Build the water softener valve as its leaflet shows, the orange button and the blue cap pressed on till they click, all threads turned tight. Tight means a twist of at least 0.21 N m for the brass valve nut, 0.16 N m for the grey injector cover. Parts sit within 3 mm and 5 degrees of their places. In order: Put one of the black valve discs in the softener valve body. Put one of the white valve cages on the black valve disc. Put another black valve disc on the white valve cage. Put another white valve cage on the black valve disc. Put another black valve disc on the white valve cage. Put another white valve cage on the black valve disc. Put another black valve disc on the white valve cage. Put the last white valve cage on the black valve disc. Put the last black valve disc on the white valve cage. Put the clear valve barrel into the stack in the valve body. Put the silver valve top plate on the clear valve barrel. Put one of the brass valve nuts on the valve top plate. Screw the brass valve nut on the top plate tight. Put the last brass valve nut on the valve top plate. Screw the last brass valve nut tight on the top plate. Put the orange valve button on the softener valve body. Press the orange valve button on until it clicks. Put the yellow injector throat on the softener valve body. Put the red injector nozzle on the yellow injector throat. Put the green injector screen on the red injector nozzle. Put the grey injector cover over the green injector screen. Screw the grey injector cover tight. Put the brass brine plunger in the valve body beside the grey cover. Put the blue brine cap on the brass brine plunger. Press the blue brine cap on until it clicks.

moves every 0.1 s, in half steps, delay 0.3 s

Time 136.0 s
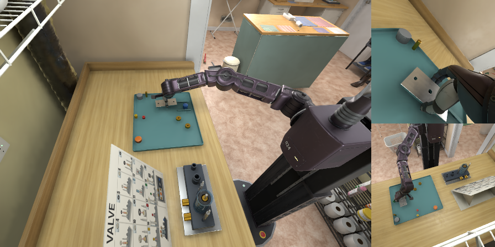C549 R486673438508600502476500597050t513508605i520571605m505571605r492533549l482533544e555611417

R521470429498460500500
R521472429498460500500
R520472427498460500500
R520470425498460500500
R520468423498460500500e511474506
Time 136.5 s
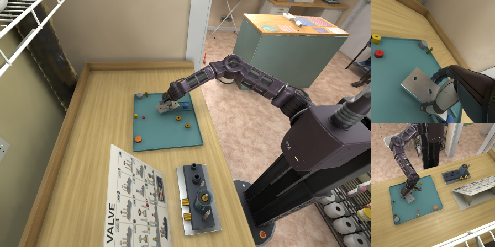C549 R491666421506600504446500584050t512508605i520571605m505571605r492534548l482534543e561600425

R521468420498460500500e508472500
R523468420500460500500e508474498
R522466416498460500500e505478495
R523464412498460500500t503527495i498486499r500501499l500501499e502478491
R525462408498460500500e499478486
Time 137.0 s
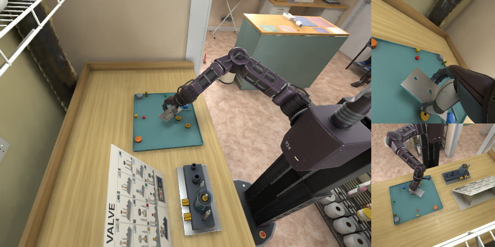C549 R495659401504600505420501559050t512508605i520571605m505571605r492534548l482534543e564593426

R526460403498460500500e498476480
R527460399498462500500e495476473
R528458393498464500500e491476467
R529456390498466500500e490474459
R530458392498470500500e491474453
